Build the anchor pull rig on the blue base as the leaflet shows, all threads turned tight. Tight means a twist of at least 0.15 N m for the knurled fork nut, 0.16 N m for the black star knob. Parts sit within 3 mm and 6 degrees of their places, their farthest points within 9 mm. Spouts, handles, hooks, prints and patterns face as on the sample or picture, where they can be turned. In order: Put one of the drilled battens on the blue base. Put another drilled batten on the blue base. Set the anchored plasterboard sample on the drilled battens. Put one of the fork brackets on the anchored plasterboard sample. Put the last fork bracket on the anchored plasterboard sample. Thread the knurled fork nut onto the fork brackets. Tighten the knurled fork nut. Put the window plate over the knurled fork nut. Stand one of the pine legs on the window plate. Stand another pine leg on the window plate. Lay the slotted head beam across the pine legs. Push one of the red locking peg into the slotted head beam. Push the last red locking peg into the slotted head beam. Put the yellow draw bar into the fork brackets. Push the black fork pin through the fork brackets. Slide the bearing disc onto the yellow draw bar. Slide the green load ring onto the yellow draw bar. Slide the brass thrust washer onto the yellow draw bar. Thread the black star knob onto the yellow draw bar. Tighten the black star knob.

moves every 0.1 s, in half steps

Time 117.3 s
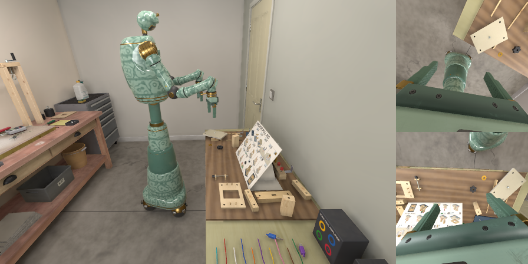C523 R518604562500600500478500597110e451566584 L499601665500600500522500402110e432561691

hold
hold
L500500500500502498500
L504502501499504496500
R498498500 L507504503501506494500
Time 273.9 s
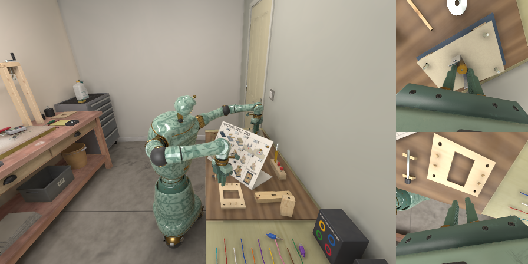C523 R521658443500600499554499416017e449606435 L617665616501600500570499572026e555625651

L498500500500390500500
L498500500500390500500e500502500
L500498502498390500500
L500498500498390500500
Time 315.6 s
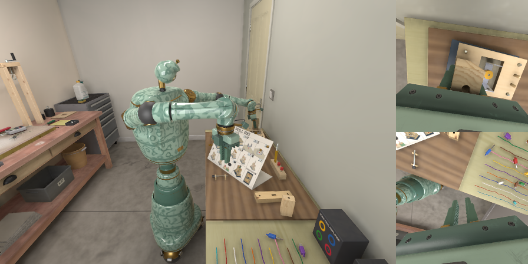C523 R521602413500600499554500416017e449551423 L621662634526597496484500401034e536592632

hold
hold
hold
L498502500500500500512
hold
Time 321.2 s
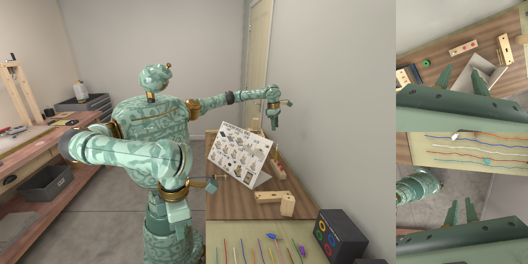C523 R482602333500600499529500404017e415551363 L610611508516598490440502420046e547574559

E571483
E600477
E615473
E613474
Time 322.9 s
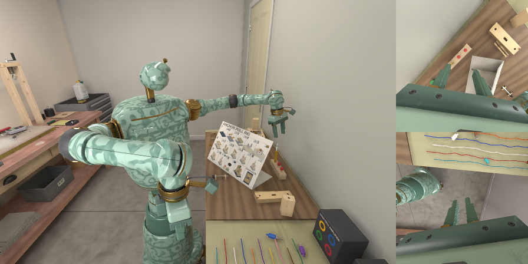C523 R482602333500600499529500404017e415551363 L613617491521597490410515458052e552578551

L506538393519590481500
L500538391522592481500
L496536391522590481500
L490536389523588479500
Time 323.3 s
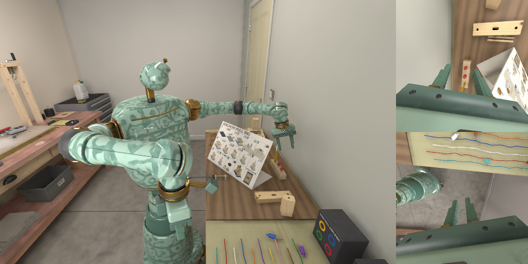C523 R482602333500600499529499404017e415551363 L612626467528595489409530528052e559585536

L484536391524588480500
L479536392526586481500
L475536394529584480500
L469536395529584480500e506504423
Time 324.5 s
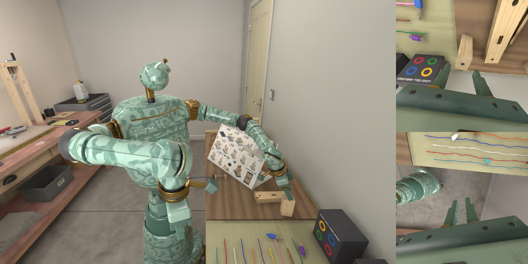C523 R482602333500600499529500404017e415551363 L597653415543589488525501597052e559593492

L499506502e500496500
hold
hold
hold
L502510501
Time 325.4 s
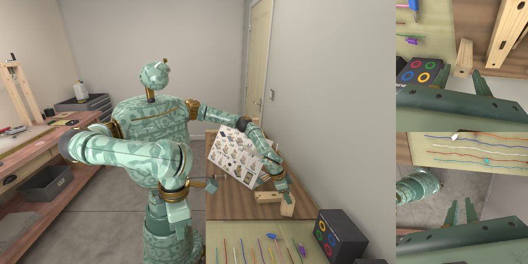C523 R482602333500600499529500404017e415551363 L597660415543589488525501597052e558596492

L500534500
L499536502
L497538501
L500538500
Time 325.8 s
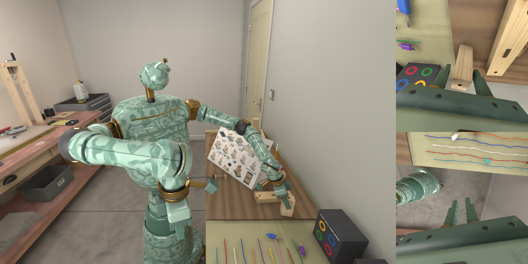C523 R482602333500600499529500404017e415551363 L597668415543589488525501597052e557600490

L500536500e493512489
L499534502e495506490
L499528502e495508492
L499516502
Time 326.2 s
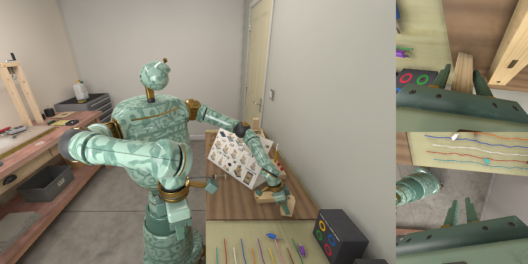C523 R482602333500600499529500404017e415551363 L597676415543589488525501597052e555602488

hold
hold
L498500499500500500460
L500500500500500500460
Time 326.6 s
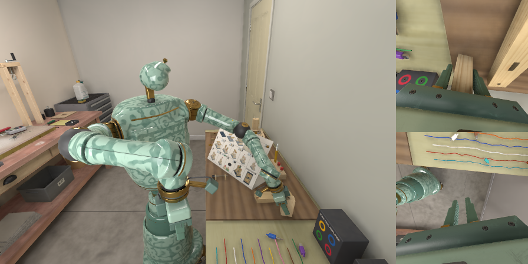C523 R482602333500600499529500404017e415551363 L597677415543589488525501597033e555603488

L500498500500500500460
L499498502500500500490
L497498501500500500490
L500498500500500500490
L500498500
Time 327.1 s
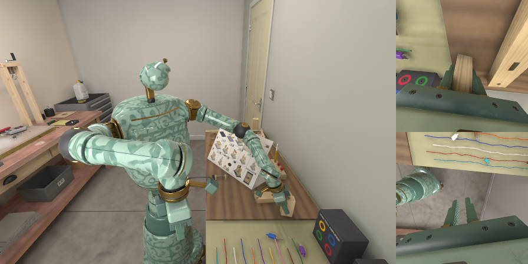C523 R482602333500600499529500404017e415551363 L597677415543589488525501597034e555603488

hold
hold
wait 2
L499480502
L500458504
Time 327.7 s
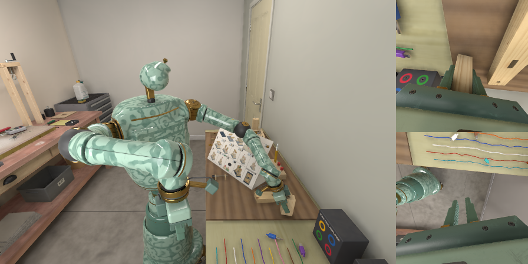C523 R482602333500600500529500404017e415551363 L597674415543589488525501597034e555602488

L505436518
L511420535
L517410556
L521408572
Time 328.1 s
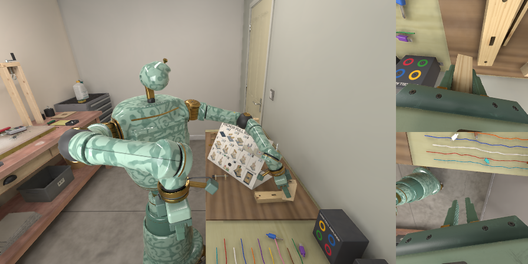C523 R482602333500600500529500404017e415551363 L600656425544589488525501597034e560593498

L522406578502498501500
L522406578
L524408579
L523410583
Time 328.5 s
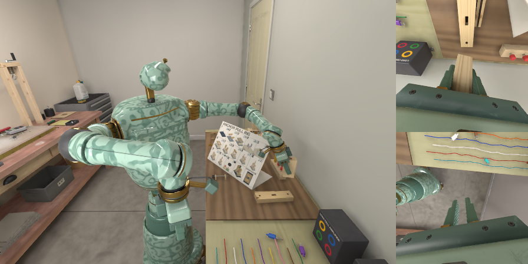C523 R482602333500600500529500404017e415551363 L604639440544589488524501597034e563582516

L522416589500498500500
L522426597
L519440604502498501500
L518452613
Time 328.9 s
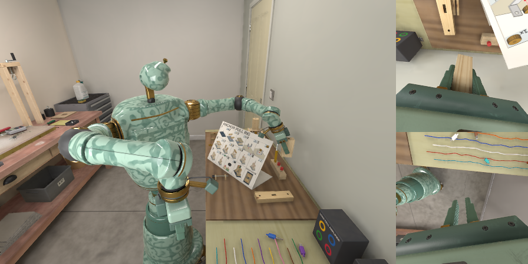C523 R482602333500600500529500404017e415551363 L609623461544589489523501597034e560577535

L517464619500498500500
L516476621500498500500
L513488622
L510500622502498501500
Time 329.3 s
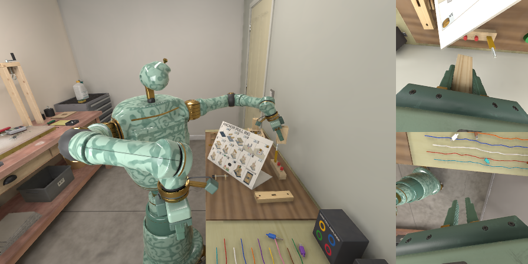C523 R482602334500600500529500404017e415551363 L612617487544589489522501597034e550576555

L508512621500496500500
L507520620e444506566
L505524619500498500500e444514559
L503528618e446510548
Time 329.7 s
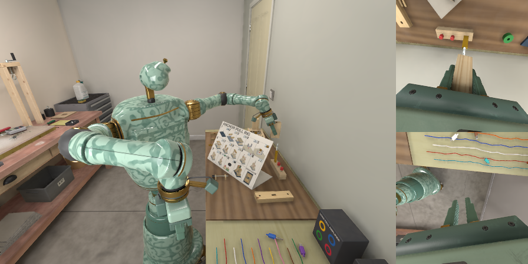C523 R482602334500600500529500404017e415551363 L614623517544589490521501598034e537578569

L503532618502498501500e447506542
L503534618e448508538
L503536615500498500500
L503536615
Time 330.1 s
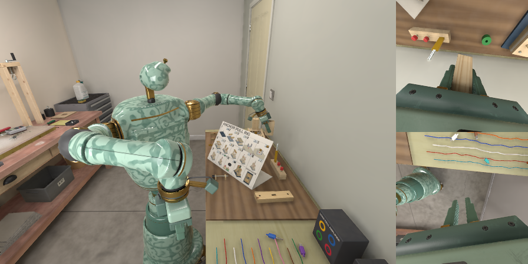C523 R482602333500600499529500404017e415551363 L615631543543590491519501598034e526579578

L502536617501498498500
L499536618501496498500e468516517
L497536617e479520510
L497538614e484520506
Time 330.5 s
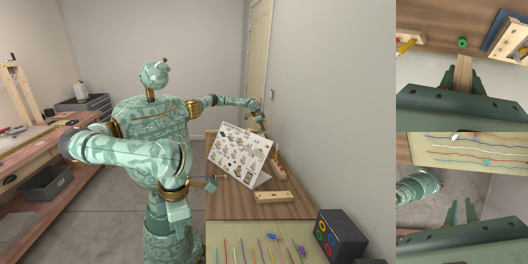C523 R482602334500600499529500404017e415550363 L615640570544590492518500598034e520582581

L496538616
L498536612500498500500
L497540602
L498544582
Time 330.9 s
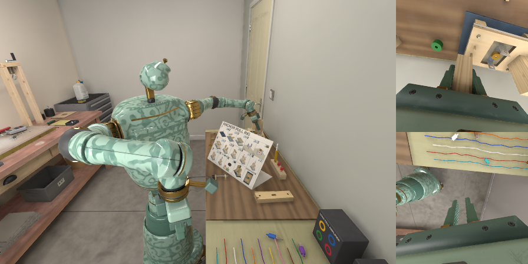C523 R482602334500600499529499404017e415551363 L614649593544590491517501599034e521586580

L500542545
L500536512
L501520498
hold
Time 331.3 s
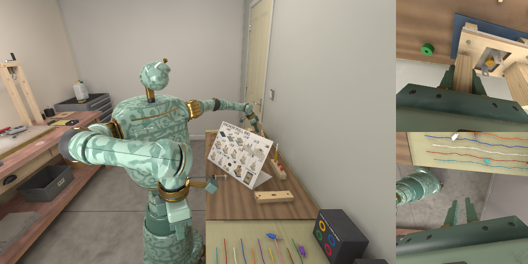C523 R482602333500600499529500404017e415551363 L615656597544590492517500599034e524590578

L498498499
hold
hold
hold
L499500502501498498500
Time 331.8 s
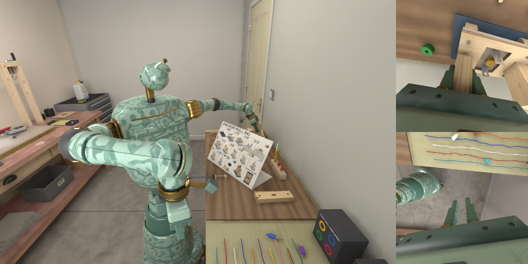C523 R482602334500600499529500404017e415551363 L615656597544590492517500599034e523590578

L499504502499498497500
L497506501499498497500
L497506501
L499506502
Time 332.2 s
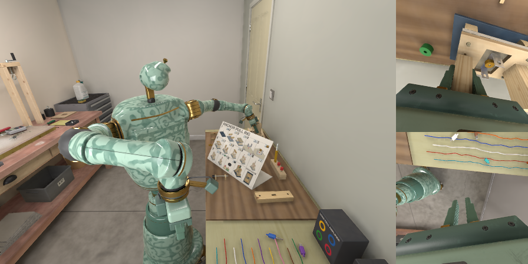C523 R482602334500600499529500404017e415551363 L614657597545589493515500599034e522591579

L500506500
L500506500
L500508500
L500508500
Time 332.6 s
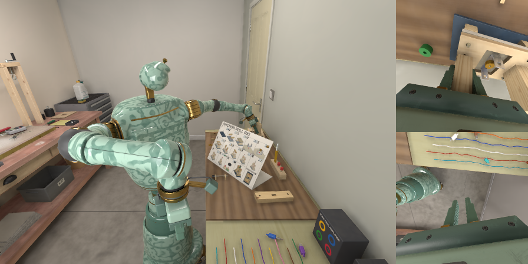C523 R482602333500600499529500404017e415551363 L614658597545589493516500599034e523591578

hold
hold
L500512500e498514496
L501518498
L503522499500498500500
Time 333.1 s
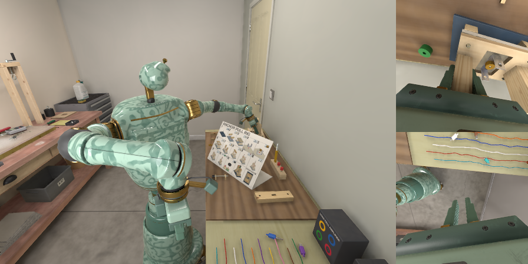C523 R481602333500600500529500404017e415551363 L614659597546589493515500599034e523593578

L503526499
L503526499
L504524500
L503522499
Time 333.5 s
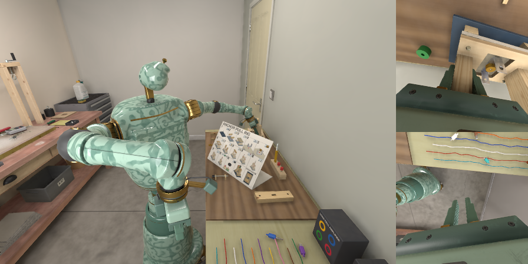C523 R481602333500600500529500404017e415551363 L615661597546589494515500599034e524594577

hold
L500514500
L500508500
L500504500
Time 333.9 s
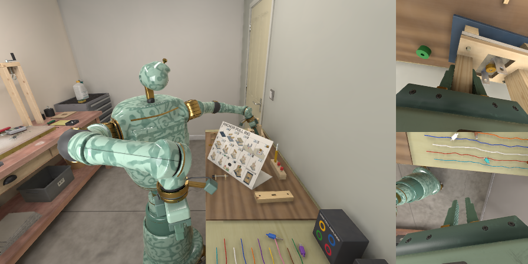C523 R481602333500600500529500404017e415551363 L615661597546588494514500599034e523594577

L498500499
hold
L498498499
hold
hold
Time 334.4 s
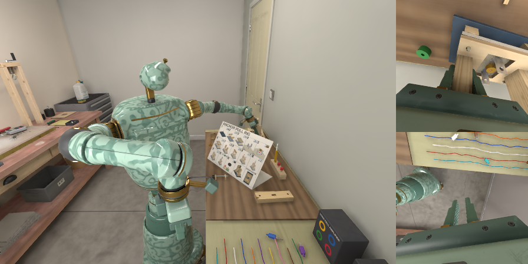C523 R482602334500600499529500404017e415551363 L615661597546589493515500599034e523594578

L500500500500502500512
hold
hold
hold
hold
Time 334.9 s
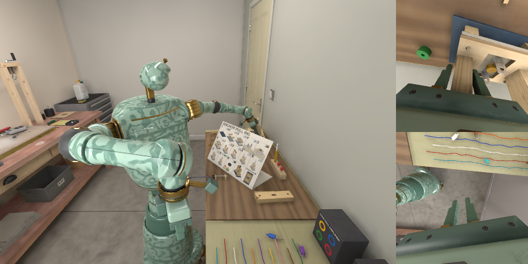C523 R482602334500600499529500404017e415551363 L615662597546589493515500599046e523594577

L497498501
L497496501
L500480500
L500462500
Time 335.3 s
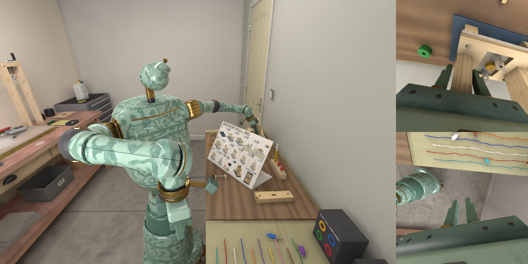C523 R482602334500600499529500404017e415551363 L615660597546589493515500599046e523593578

L498446499
L497436501
L499434502
L499434497e492474509
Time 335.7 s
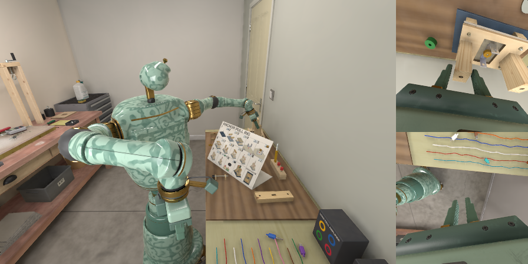C523 R482602334500600499529500404017e415551363 L614646597546589493515500599046e520586581

Re500500500 L494430484501500503500e484472511
L484428469e474468514
L470432443501500506500e468464517
L456440420501500510500e459462517
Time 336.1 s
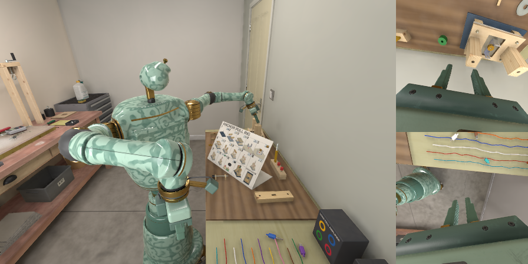C523 R482602334500600499529500404017e415551363 L609629587543590494515499599046e515579584

L451444410501500510500e465462514
L452446408501500510500e476466508
L452446408501500510500
L452446408500500512500
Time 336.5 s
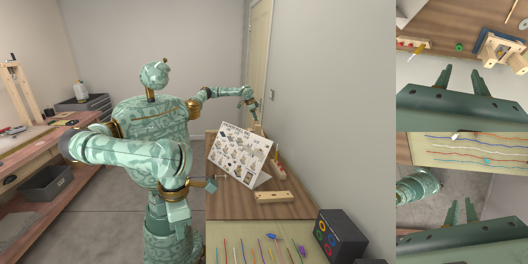C523 R482602334500600499529500404017e415551363 L599617567536593496515499599046e508571586

L453444406500500512500
L451444405498500511500e506474494
L450446407498500511500e513478491
L452446408500500512500e522474488
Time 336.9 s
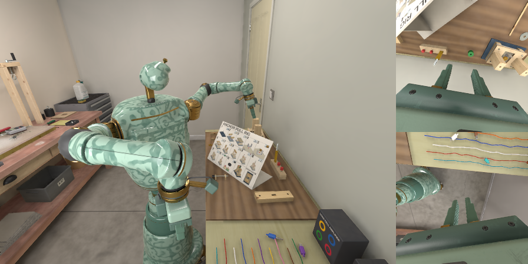C523 R482602334500600499529500404017e415551363 L588604547529596496515499599046e509564585

L453446406500502512500e530474483
L452446408500502512500e536476480
L456450416501500510500e540480478
L462456426499500509500e541484476
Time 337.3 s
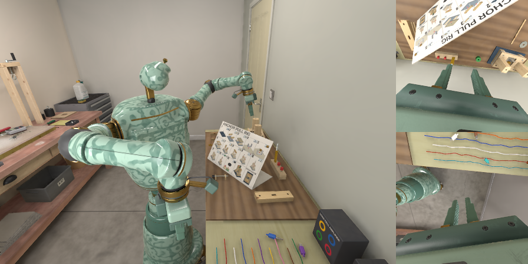C523 R482602333500600499529499404017e415551363 L579594530523597498515499599046e516558580

L471468444498500506500e533490481
L480478464500500504500e523494486
L490488482
hold
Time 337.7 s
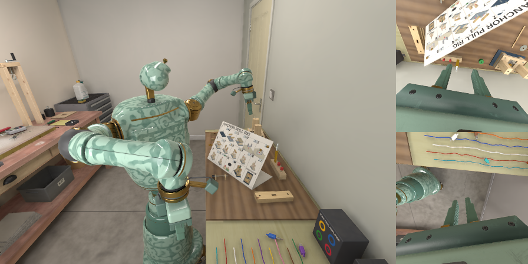C523 R482602333500600499529500404017e415551363 L575589521520598498515499599046e522556577

hold
L499500502
hold
B496504500
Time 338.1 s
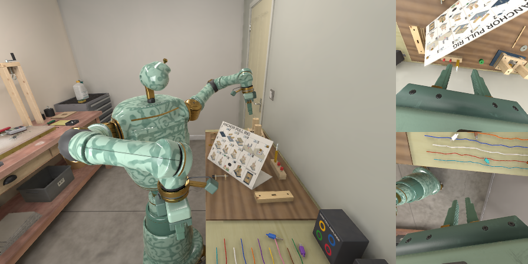C523 R482602334500600499529500404017e415551363 L574589521520598497515500599046e522556577

B489510500
B482516499
B476521499
B472524499
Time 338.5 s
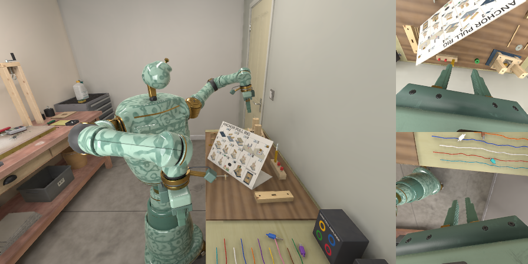C523 R482602343500600500528500404017e415551373 L575589530520598497515500599046e522556587

B471525499
B472524499
B475522499
B480517499
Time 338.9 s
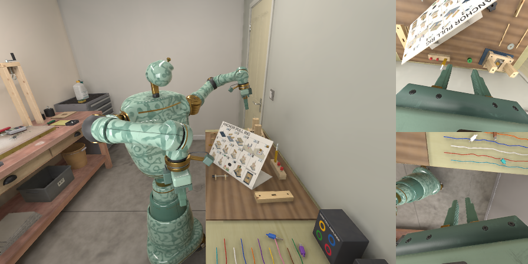C523 R481602361500600499528499404017e415551389 L575589548520598497516500599046e523556603

B487511500
hold
hold
hold
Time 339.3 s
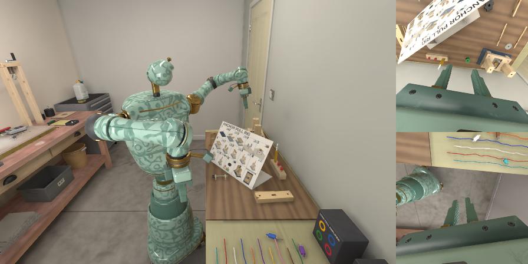C523 R482602364500600499528499404017e415551393 L575589551520598497516500599046e523556607

hold
hold
L494510487499498497522
L489520465
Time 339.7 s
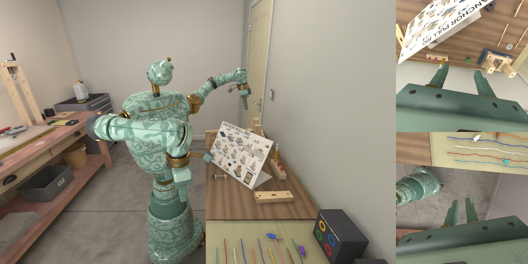C523 R481602364500600499528499404017e415551393 L575590549521598497515500599060e523557607

L482534442500496496500
L475546427500496493500
L465552419499494490500
L456556416499494490500
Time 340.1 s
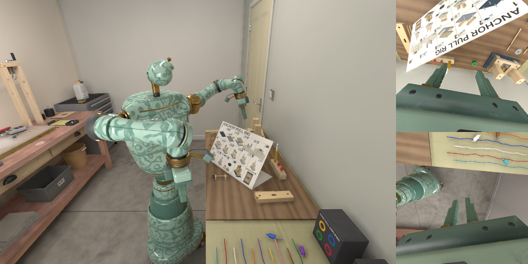C523 R482602364500600499528499404017e415551393 L568601532527596498511499599068e533562602

L454560412499494490500
L458562412499494490500
L472562409498494492500
L487560404498494492500e576594390
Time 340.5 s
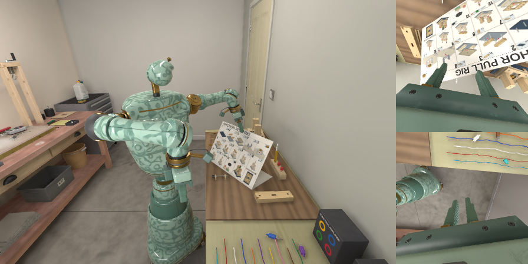C523 R481602364500600499528499404017e415551393 L561613514533594499506499600068e550576585

L509554399498494492500e558570388
L527544397498494492500e543538393
L537538396498496492500e532514400
L543534397498498492500e523500406
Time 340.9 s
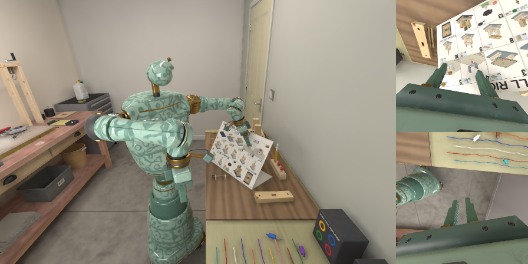C523 R482602363500600499528499404017e415551393 L567625488539592500501499600068e561586561

L549528399499498494500e517498409
L552524398498498496500e511496408
L553522396498498496500e505486409
L553522396496498495500e499476407
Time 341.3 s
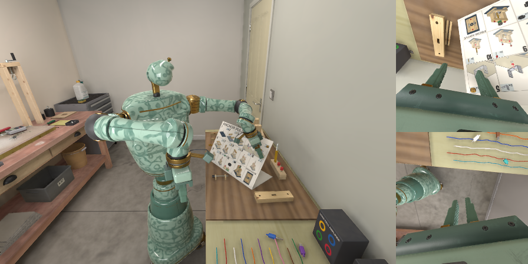C523 R482602363500600499528499404017e415551393 L578631465541591501499499600068e563584539

L552528398496498495500e493474406
L552538402498498496500e485482403
L547556414498500496500e479494409
L540574428496500495500e475520423
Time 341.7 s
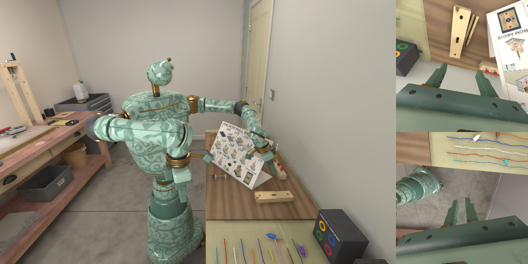C523 R482602363500600499528499404017e415551393 L588641444544590501498499600068e560581518

L528594456
L513608482
L507606497e482550479
L503596502e483542485
